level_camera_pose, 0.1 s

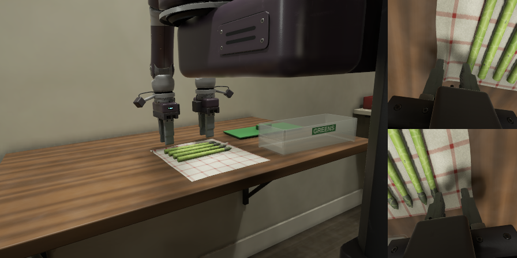R 36 211 888, 0 100 0, -48 -1 88, 30. L -97 213 817, 0 100 0, 48 0 -88, 30. Base. Camera 250, -1 22 98, 100 4 0
R509553472500600500452499588030 L476553454500600500548500412030 B500500500

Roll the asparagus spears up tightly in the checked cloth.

R509553472500600501452499588030 L476553455500600500548500412030
